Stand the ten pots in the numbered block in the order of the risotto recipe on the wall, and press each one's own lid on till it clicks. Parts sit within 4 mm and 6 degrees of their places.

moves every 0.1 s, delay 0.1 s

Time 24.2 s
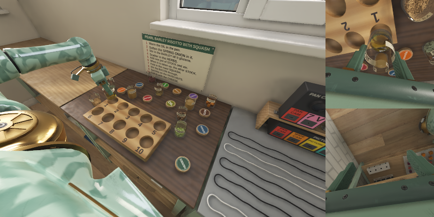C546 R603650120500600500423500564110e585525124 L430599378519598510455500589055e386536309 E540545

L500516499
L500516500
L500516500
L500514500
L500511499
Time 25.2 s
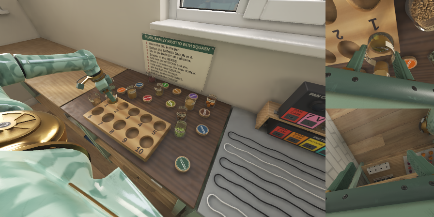C546 R603650120500600500423500564110e585525124 L430609378518598510455500589060e387537311 E540545

L500490500
L501476499
L504462497499501501500
L507454495498501502500
L515458492498501502500
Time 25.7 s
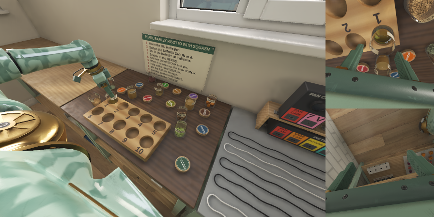C546 R603649120500600500423500564110e585525124 L432598377518598508456500590068e386535310 E540545

L523469488499502502504e503503505
L532485483499502502500
L539498479498502502500
L544506476498502503500
L547508475498502503500
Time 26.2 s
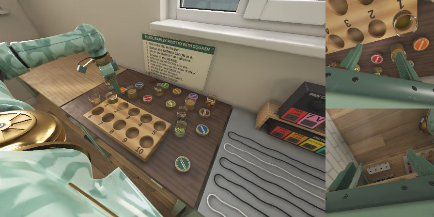C546 R603650120500600500423500564110e585525124 L447588368513599506458501591072e388536313 E540545

L548508475499502502500
L548508475499502502500
L547507475498502502500
L547508474498502502500
L548508474498501502500
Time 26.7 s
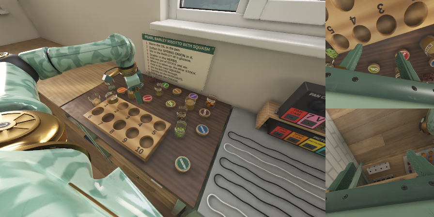C546 R603650120500600500423500564110e585525124 L470592356509600504461500592072e399541325 E540545

L548508474499501503500
L547508475499502503500
L547508475499502502500e547509522
L547507475499502502500
L547507475499502502500
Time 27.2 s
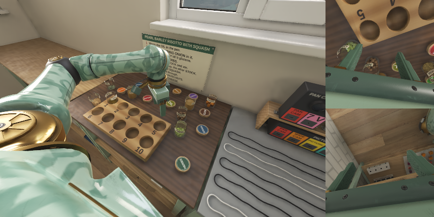C546 R603649120500600500423500564110e585525124 L498597341504600501464500593072e421549338 E540545

L545508475499502502500
L542509477499502502500
L531510483499501501500
L519510489
L508507495
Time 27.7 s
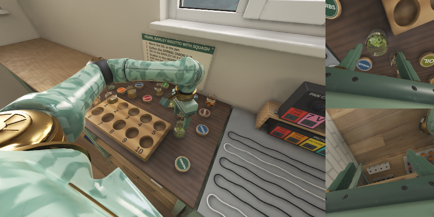C546 R603650120500600500423500564110e584525124 L518602330500600500467500594072e446552344 E540545

hold
L500500500500500500500
hold
hold
L498505500
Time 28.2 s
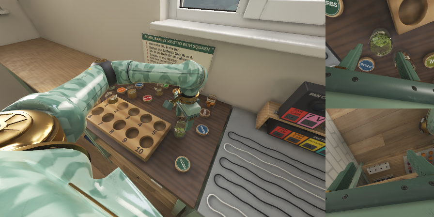C546 R603650120500600500423500564110e585525124 L520603329500600499466501594072e449553344 E540545

L497510499
L497516499
L497519499501500500500
L498517500
L499513500
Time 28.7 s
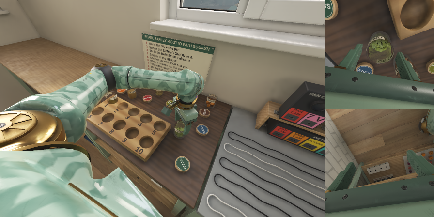C546 R603649120500600500423500564110e585525124 L519610329500600500466500594072e448557343 E540545

L500508500
L500504500
L500501500
hold
L500499500500501500468
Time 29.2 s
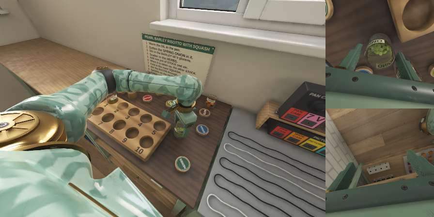C546 R603649120500600500423500564110e585525124 L519613329500600500466500594072e448559342 E540545

hold
L500500500500500500500
hold
hold
hold
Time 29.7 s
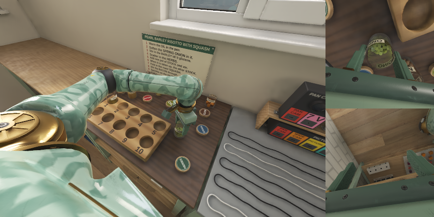C546 R603650120500600500423500564110e585525124 L519613329500600500467500594055e448559342 E540545

L499489500
L498476500
L495462501
L491454504
L482453509
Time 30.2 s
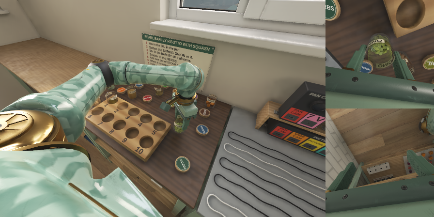C546 R603649120500600500423500564110e585525124 L517602329500600500467500594055e447553343 E540545

L472459514
L462474519
L456488522e454498491
L453499524
L451505525500500500500
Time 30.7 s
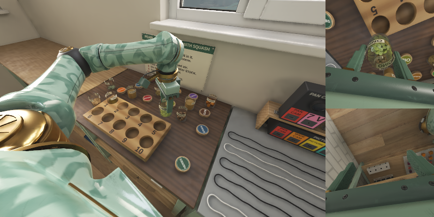C546 R603649120500600500423500564110e584524123 L500587338500600500467500594055e431543342 E540545

L451506525
L451507524
L451507524
L451507524
L452506524
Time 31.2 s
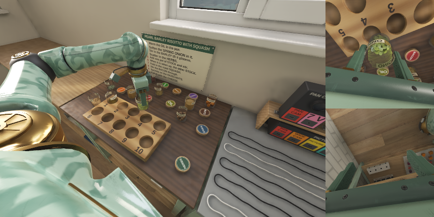C546 R603649120500600500423500564110e584524123 L474591352500600500467500594055e407543331 E540545

L452507524500499500500
L454508524
L457509522
L467509516
L479508510
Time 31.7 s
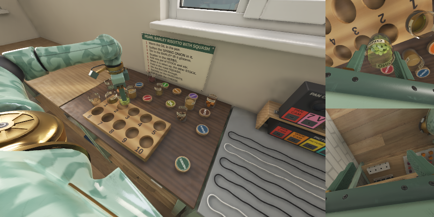C546 R603649120500600500423500564110e584524123 L450596364501600499466501594055e394539319 E540545

L490505505
hold
hold
hold
hold
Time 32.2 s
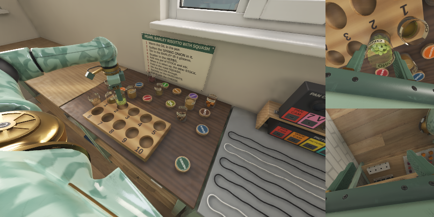C546 R603649120500600500423500564110e584524123 L446598366500600500466500594055e392538318 E540545

hold
hold
L500504500
L499509500501500501500
L499513500
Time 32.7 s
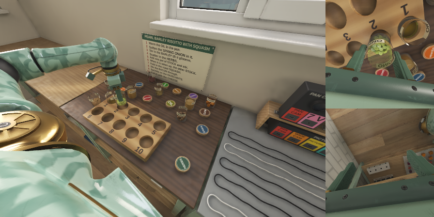C546 R603649120500600500423500564110e584524123 L446599366500600500466500594055e392538318 E540545

L500514500
L500514500
L499514500
L499512500
L500509500
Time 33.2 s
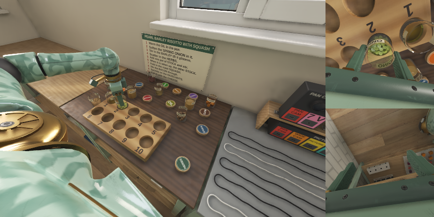C546 R603649120500600500423500564110e584524123 L446606366499600500466500594055e393539318 E540545

hold
L500501500
hold
hold
L500500500500500500513
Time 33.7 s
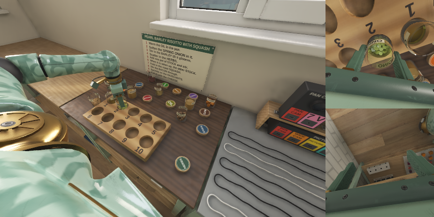C546 R603649120500600500423500564110e584524124 L446608366500600500466500594055e393540319 E540545

L500499500
L499490500
L498478500500501499500
L494465501500502499500
L487458503500503500500
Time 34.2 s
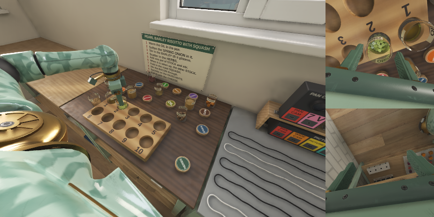C546 R603649120500600500423500564110e584524123 L445604366500600500467500594068e392539318 E540545

L476463507500503500500
L466475510499503500504
L457490513500503500500
L453503514500504500500e491499488
L452512514500504500500e493503491
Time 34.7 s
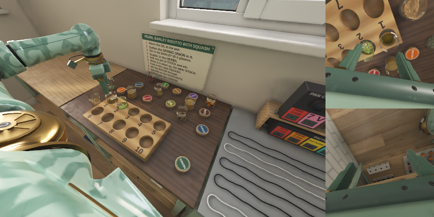C546 R603649120500600500423500564110e584524123 L429589371500600500473500596072e388535312 E540545

L452515515500503501500
L454518514501503501500
L459520512501503501500
L471520509
L484517505
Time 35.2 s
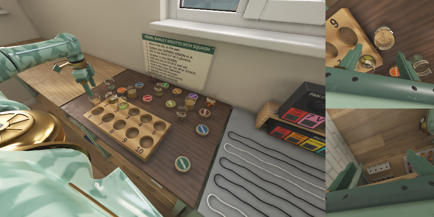C546 R603650120500600500423500564110e585525124 L405599379500600500479500598072e386536309 E540545

L494510502
L498503501
L500500500500501500500
L500500500
hold
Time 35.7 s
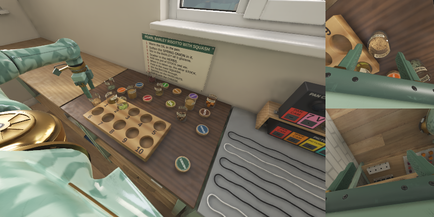C546 R603650120500600500423500564110e585525124 L403602380500600500480500598072e386537310 E540545

L500501500
L501505500501499500500
L502511500
L502516499
L502520499
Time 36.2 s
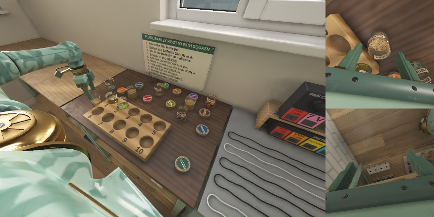C546 R603650120500600500423500564110e585525124 L403606380500600501479499598072e386537310 E540545

L501518500
L500514500
L500508500
L500504500
hold
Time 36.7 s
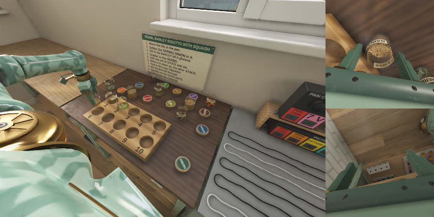C546 R603649120500600500423500564110e585525124 L404613380500600500479500598072e387538312 E540545

hold
L500500500500500500468
hold
hold
hold
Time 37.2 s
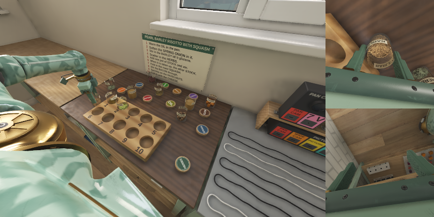C546 R603650120500600500423500564110e585525124 L404614380500600500479500598055e388538312 E540545

hold
hold
hold
L500488499
L501475499
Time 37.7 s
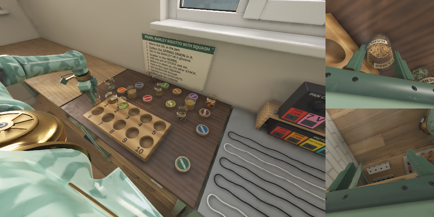C546 R603650120500600500423500564110e585525124 L404614380500600500479500598055e388538312 E540545

L505462497
L511453495499500500500
L519450492e498498497
L528454489
L536464485
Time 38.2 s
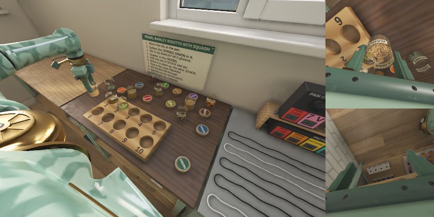C546 R603649120500600500423500564110e585525124 L410591377500600500479500598055e386536309 E540545

L543473482
L549482480
L552491480
L553499479
L553504479
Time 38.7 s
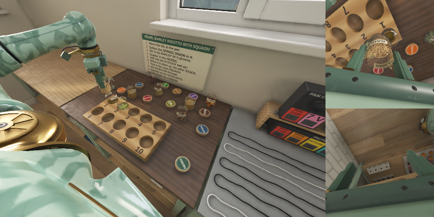C546 R603649120500600500423500564110e585525124 L434580367499600501479499598055e387534311 E540545

L551509479
L549515479
L543524482
L534531486
L521529491
